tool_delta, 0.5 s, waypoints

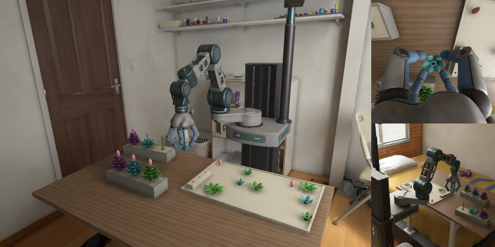R -31 461 1146, 1 100 0, 26 0 -97, 52, tips 0 -35 157, 36 0 157, 0 36 157, -35 0 158. Base. Camera 601, -1 30 95, 100 4 0

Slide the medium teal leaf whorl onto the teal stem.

R440394484501500506498t500502500i498500499m501499500r501500500 B500500500
